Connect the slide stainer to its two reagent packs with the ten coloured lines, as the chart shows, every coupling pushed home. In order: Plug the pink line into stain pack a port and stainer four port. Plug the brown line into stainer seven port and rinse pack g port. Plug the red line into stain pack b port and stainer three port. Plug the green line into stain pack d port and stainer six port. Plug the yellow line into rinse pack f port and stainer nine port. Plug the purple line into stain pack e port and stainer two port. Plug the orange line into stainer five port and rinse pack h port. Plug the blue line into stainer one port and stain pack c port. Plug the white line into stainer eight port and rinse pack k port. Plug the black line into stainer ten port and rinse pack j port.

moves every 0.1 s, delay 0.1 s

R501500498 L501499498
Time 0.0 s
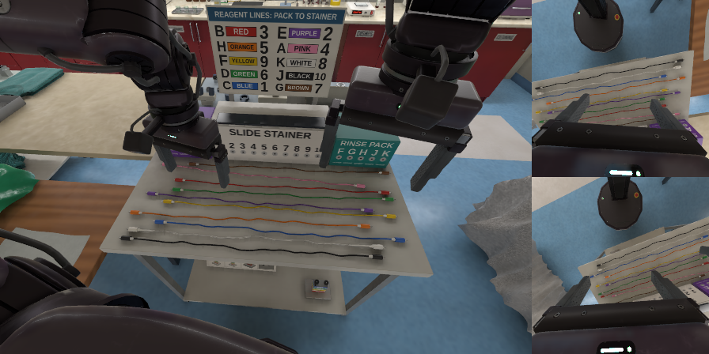C549 R535557297500600500407500536110e585490240 L466583319500600500407500536110e403499279 E521549

B504501506
B513505520
B524511537
B533516551
B538518559
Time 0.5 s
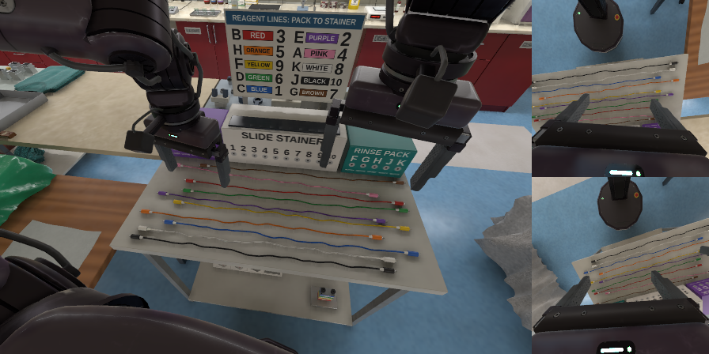C549 R535557298500600501407499536110e585490239 L466582320500600500407500536110e404499282 E520549

R496500504 B539518559
B535516553
B526512541
B514506524
hold
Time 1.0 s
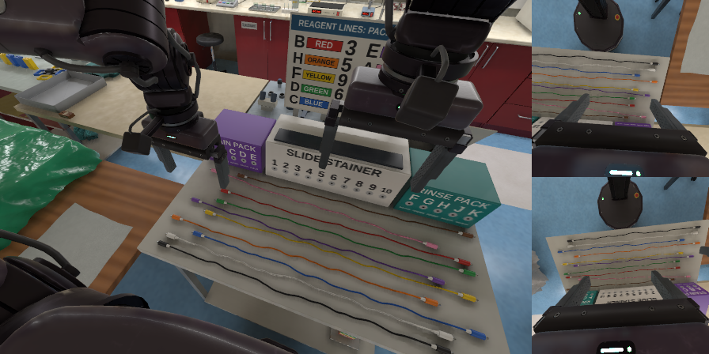C550 R535557296500600499407501536110e586489235 L466583318500600499407501536110e404499276 E521549

L503497494
hold
hold
hold
hold
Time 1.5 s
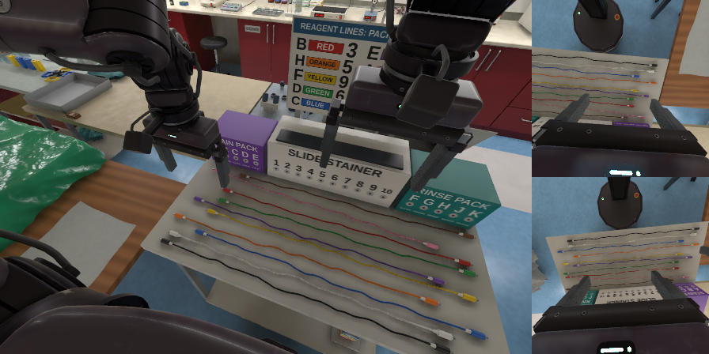C549 R535557297500600500407500536110e584490241 L466582320500600500407500536110e403499280 E520549

hold
hold
hold
hold
E493500
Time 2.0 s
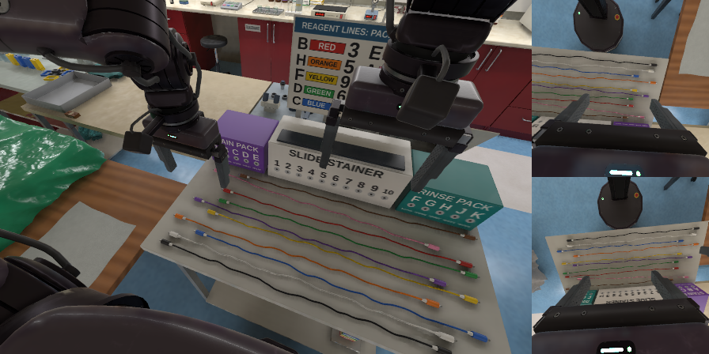C549 R535557297500600500407500536110e585490240 L466582319500600500407500536110e403499279 E521549

E472502
E445504
E426505
E428505
E451504
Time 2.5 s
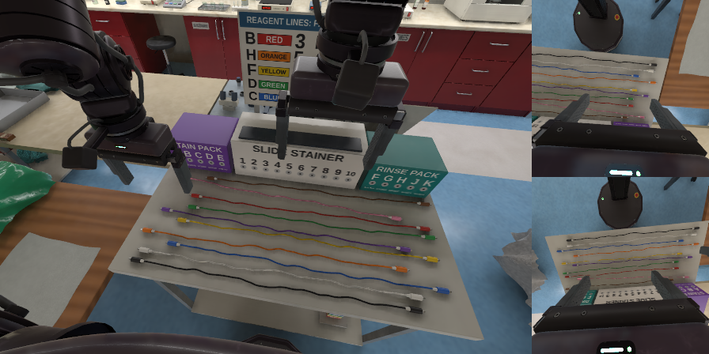C550 R517556303500600500401500513110e579489259 L445582309500600500401500513110e393498255 E507549

hold
hold
hold
hold
hold
hold
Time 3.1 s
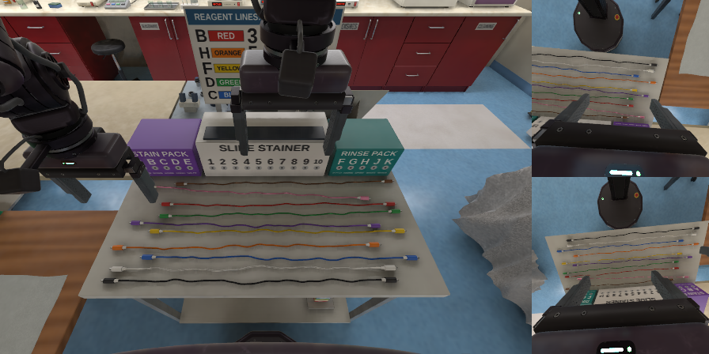C551 R507556305500600500400500501110e574489270 L435582302500600500400500501110e390498242 E500550

hold
L500499500
L496498503502500499500
L490497507503500497500
L484497511505500496500
L478497514507501495500e487513488
L473498516507501494500e486516486
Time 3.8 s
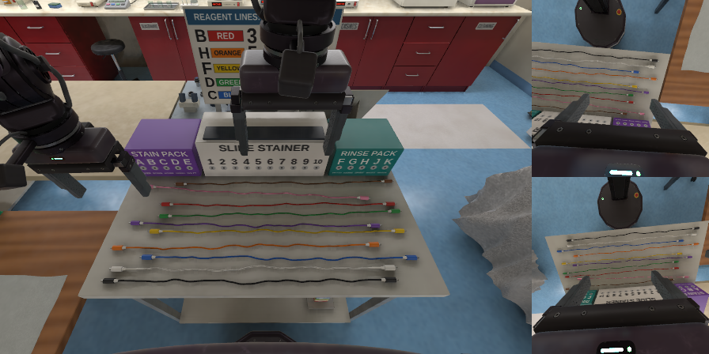C551 R507556305500600500400500501110e574489269 L431581306504600504400504501110e386501239 E500550

L469501517508501494500e483521486
L465506516509502494500
L463511515509503495500
L464518514508504495500
L467526512508506496500
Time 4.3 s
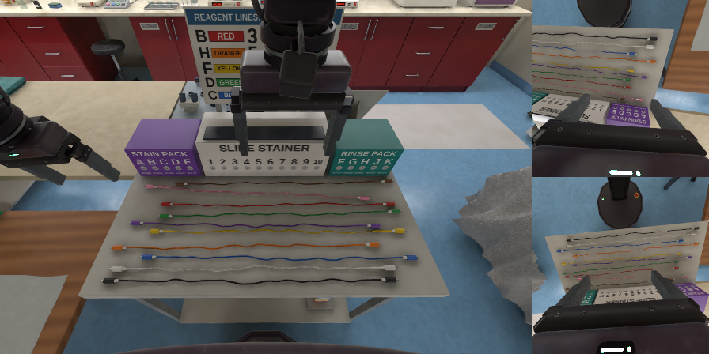C551 R507556305500600500400500501110e574489270 L413584316517597519402516506110e376516231 E500550

L471533510507508497500e486540497
L478539509506509498500e488544503
L486545508505511499500e491545508
L495548507503514500500e493544513
L502549507502515501500e497541517
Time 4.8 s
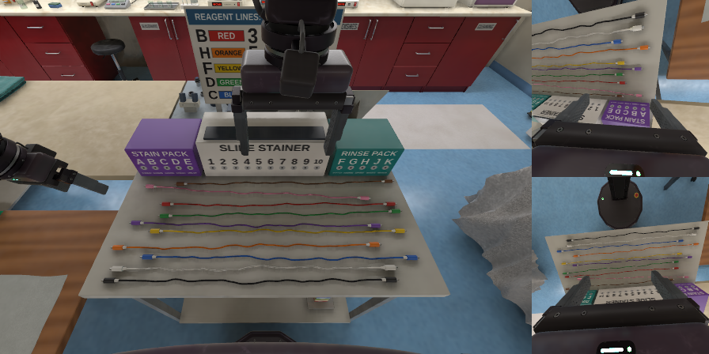C551 R508556305500600500400500501110e575489270 L398604322528592526406522525110e370538230 E500550

L508547506502516502500e499538518
L513543505502516503500e501533520
L516537506502516504500e504528521
L516532505501515504500e505523522
L515527503500514503500
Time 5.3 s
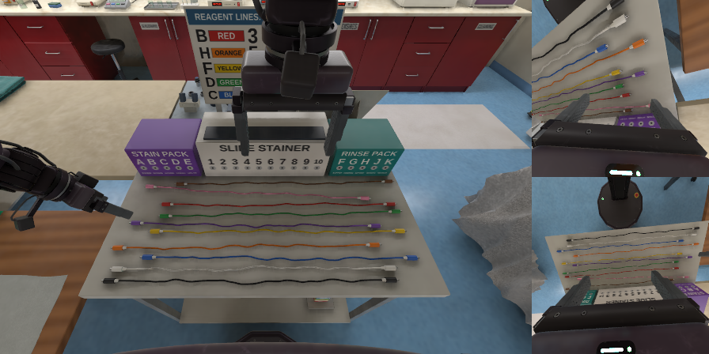C551 R508556305500600500400500501110e575489269 L403629327532593520417517553110e370557240 E500550

L512520503501511503500
L510514501501508502500
L506508500500505502500e503505509
L503503499500503501500
hold
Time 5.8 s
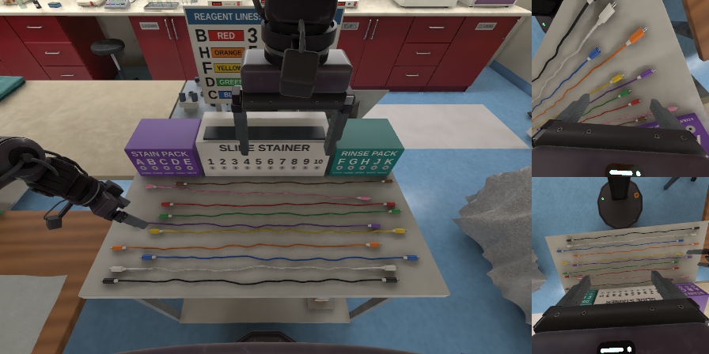C551 R507556305500600500400500501110e575489269 L408640328531594514428514568110e372563247 E500550

hold
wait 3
L502498498
L502498497
hold
hold
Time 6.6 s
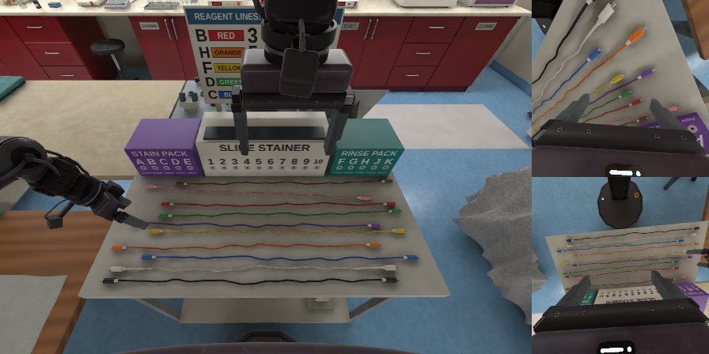C551 R507556305500600500400500501110e574489269 L408640328531594514429513569110e372563247 E500550

R502500499500500500496 L501499499500500500495
R505505501500499500500e499498499 L501499502500501502500
R509511505499497499483e499496496 L501500505500502503479
R517521510498494498500e499496495 L501502511499505506500
R524531515497491498467e502502502 L501503517498507508460e512510530
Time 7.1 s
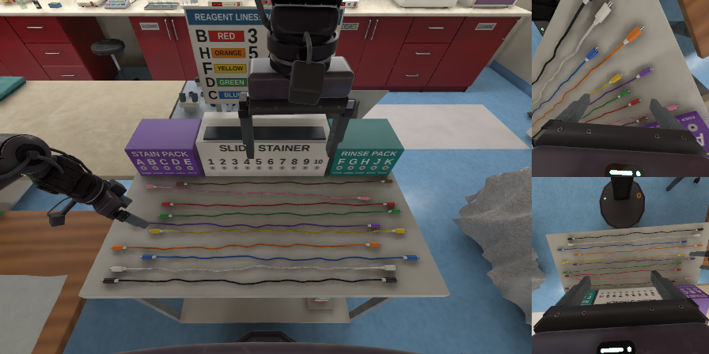C551 R510560307501600499400501497101e575488268 L408640330528595513430511571101e372564249 E500550

R530538520497489497500e503509511 L502504521498509510500e515505536
R534543523497488496479e502512517 L501504524498510512468e518503539
R534545523496488496500e500514518 L501504524498511513500e521501539
R534545523496488496480e497515519 L501504523498511513474e522496538
R534544522497487496500e495515520 L501504522498511513500e523493536
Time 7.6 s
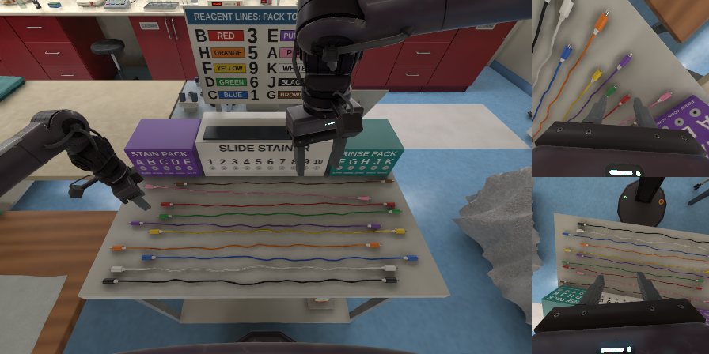C551 R527583319509599492403507475052e576493273 L408643342510599505444501583041e381566267 E500550

R534544522497487496479 L500503520498511513500e525490535
R534545522497487496500e495525526 L500504517498512515500e525491531
R534545523496485496500e497532529 L500503515498514517500e526492529
R534543522495481494500e489531528 L500503513498514517500e527493526
R532541521494476492500e481531526 L500503512498514517500e529493525
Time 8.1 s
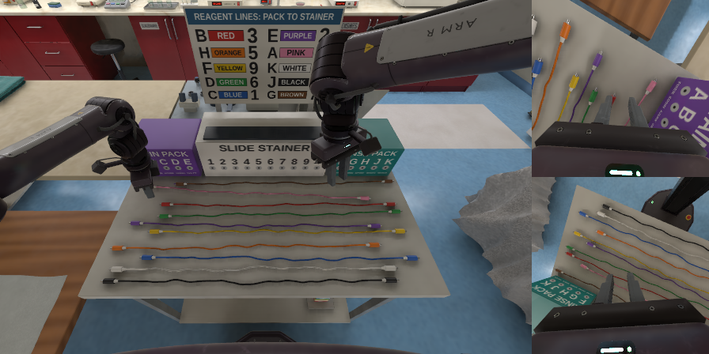C551 R545608332520597488415511449023e575505285 L408646353483598502466492594029e393562284 E500550

R530539520493474492500e477532524 L499503511497514517500e531491524
R530538519492474492500e478534522 L499503512497514517500e534491524
R529537519492473492500e479535520 L501503512497515516500e535492523
R529537520493473492500e481538517 L502502512497515516500e537495518
R528537520493474491500e486543515 L501502513498514517500e536502516
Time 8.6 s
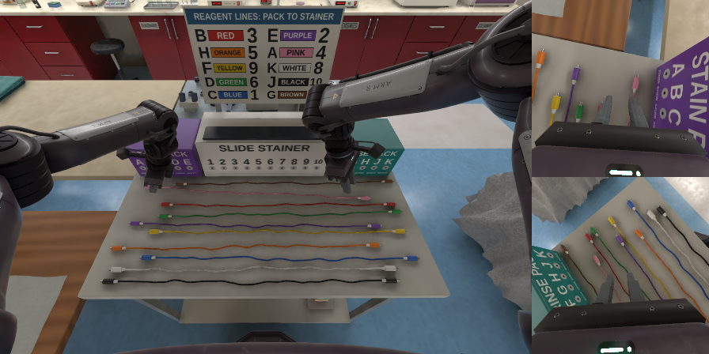C551 R562630343540591488452510413023e565521297 L407648360454589505497492600029e409556295 E500550

R527536519493474492500e490546513 L501502512498514517500
R524533518494476493500e493543509 L501503510498513515500
R521528516495479494500e494539506 L501502509498511513500
R514519510496486495500e495527503 L501500505499508509500
R508510505498491497500e494517501 L501499502499505505500
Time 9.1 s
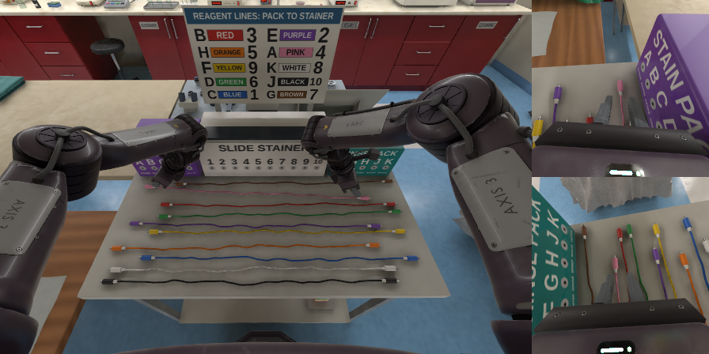C551 R575649353556583497494501400023e561542302 L408650367433573516522499598029e424559300 E500550

R503504502e497510501 L500499500
L499499498500500501500
L500499498
hold
hold
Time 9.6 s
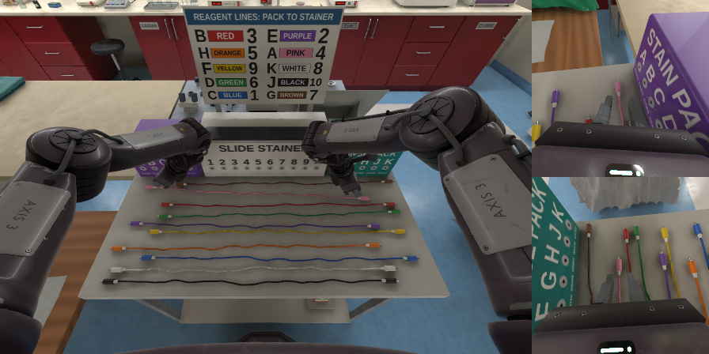C551 R577651355557582499499500400023e561546303 L408650368431571517524500597029e427560301 E500550

hold
R500498497 L499499498
L499499497
hold
hold
hold
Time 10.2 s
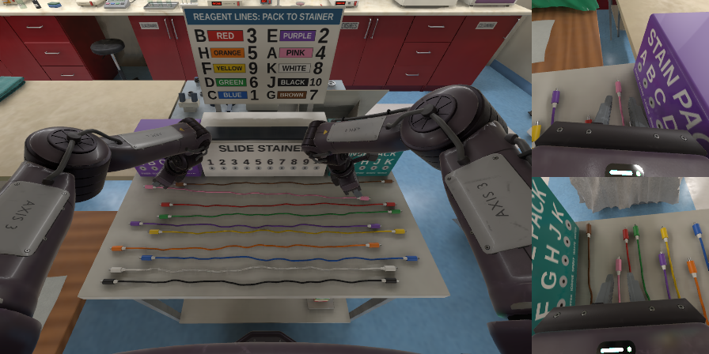C551 R577651355557582499499500400023e561546303 L407650368431571517524500597029e426560301 E500550

hold
R500499498
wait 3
R506503499500501500500 L493502499500500499500
R512508500500502500500e504519500 L486507500500499497500
R517514500500503500500e508527499 L478513500499498494500
R519517500500504500500e505528497 L475516501498497493500
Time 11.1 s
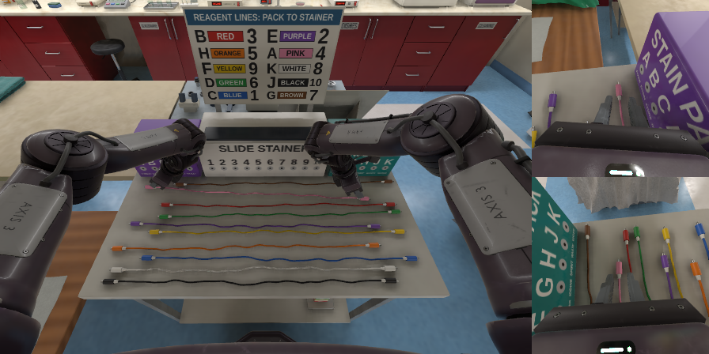C551 R580654355557582498497500400023e563549303 L403653368434573516523500597029e425561301 E500550

R515517499e501525498 L480517500
R510514499e498520498 L487515499
R505510498e497516498 L494511498
R502506497 L499505498
L501502498
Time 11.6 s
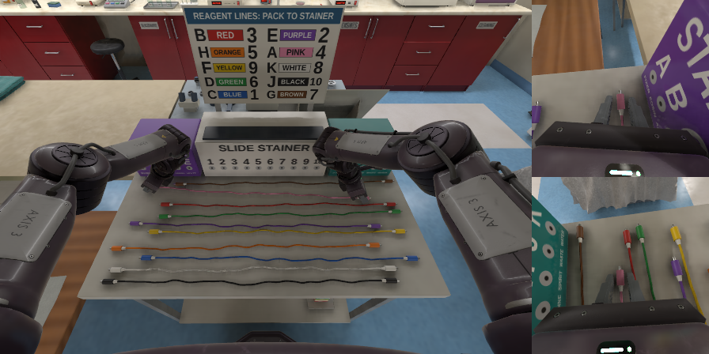C551 R586661355557582496494499400023e566559302 L395661369437576513521500598029e424566299 E500550

hold
hold
R500499498500500500476 L500498497500500500471
hold
R500499498
hold
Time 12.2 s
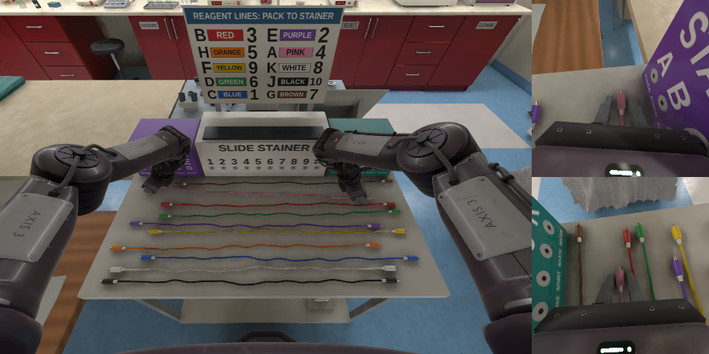C551 R586662355557582496494499400023e565560302 L395661369437577513521500598028e424567299 E500550

hold
hold
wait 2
L501499498
hold
hold
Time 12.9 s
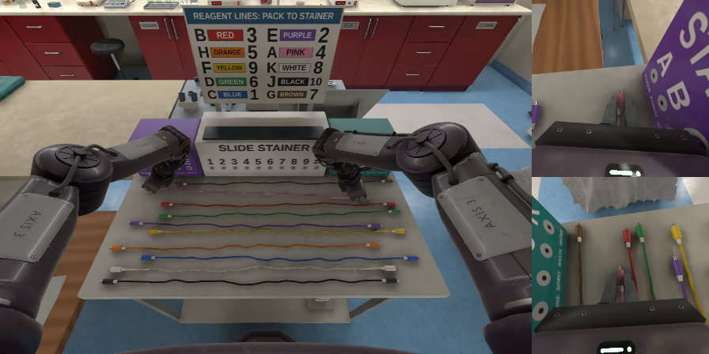C551 R586662355557582496494499400012e565560302 L395661369437576513521500598012e424567299 E500550

R501499497
hold
R501499498
hold
R500498498 L500498498
R499493498501499500500 L500497497500502500500
R497486498501497500500 L500494496501505500500
